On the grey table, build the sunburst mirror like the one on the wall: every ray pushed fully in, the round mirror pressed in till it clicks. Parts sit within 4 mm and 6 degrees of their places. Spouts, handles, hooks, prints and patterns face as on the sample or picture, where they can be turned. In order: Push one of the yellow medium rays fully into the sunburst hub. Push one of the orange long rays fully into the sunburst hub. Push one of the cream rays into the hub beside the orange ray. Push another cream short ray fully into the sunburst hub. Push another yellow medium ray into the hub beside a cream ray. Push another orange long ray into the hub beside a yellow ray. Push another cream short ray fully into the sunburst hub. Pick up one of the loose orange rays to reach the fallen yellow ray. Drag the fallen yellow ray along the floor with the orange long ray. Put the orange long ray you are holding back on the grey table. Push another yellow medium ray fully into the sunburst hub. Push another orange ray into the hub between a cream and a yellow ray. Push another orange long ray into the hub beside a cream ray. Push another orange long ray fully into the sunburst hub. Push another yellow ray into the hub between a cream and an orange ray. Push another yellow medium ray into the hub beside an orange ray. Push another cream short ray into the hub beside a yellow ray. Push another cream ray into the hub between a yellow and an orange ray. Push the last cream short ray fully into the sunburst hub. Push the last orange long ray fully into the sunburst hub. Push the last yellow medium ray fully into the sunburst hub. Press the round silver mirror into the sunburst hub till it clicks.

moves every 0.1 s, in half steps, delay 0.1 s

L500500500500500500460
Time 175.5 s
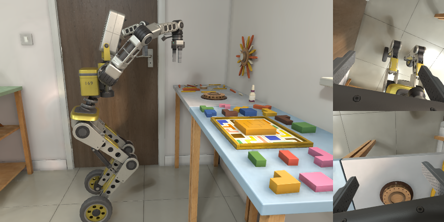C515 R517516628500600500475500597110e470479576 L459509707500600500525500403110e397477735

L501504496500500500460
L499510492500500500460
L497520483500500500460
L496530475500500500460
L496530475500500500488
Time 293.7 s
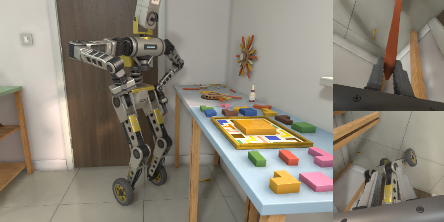C515 R457564526520592534419535454028e390498551 L499627730530595501460512591017e525526761

L502502498500500498500
L513508496505502497500
L530518491507504493500e488512498
L549526488512506488500e480516499
L564528491517508485500e472522497
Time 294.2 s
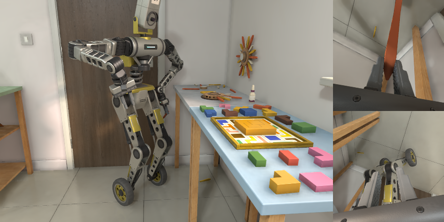C515 R457564526520592534419535454028e390498551 L504630728534594504463510592017e523527761

L580530495522510479500e466526496
L590528507524510476500e458528495
L596524522525508472500e450526494
L594516542527508470500e444522495
L587506559528506468500e442518496
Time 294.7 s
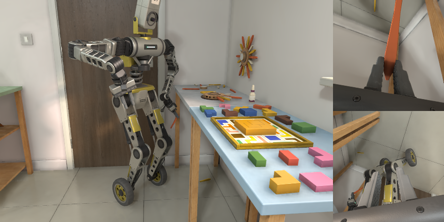C515 R457564526520592534419535454028e390498551 L527638730554582519471497596017e514534760

L575498575525502470500e442514496
L559492585523498471500e446508497
L540488588520496477500e450506496
L523486579517494483500e458504495
L512488561513494486500e470504495
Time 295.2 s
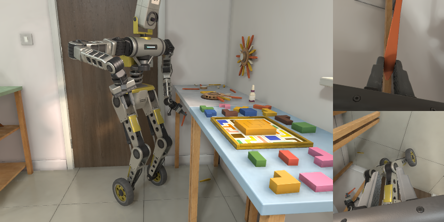C515 R457564526520592534419535454028e390498551 L544636752572560536468483593017e499537759

L506492537508496491500e482504497
L503496517e492502499
hold
hold
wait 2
R500504500 L500504500
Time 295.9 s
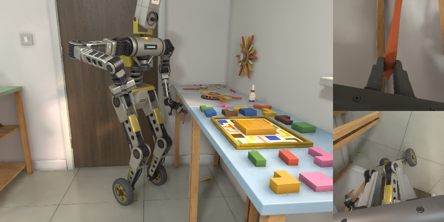C515 R457564526520592534419535454028e390498551 L545635759574554540465480591017e494537758

R500512500e500510500 L500512500e500512500
R500518500e500520500 L500518500e500520502
R500524500e500526500 L500524500e500526502
R500528500e500530500 L500528500e500530500
R500536500e500536500 L500536500e500538498
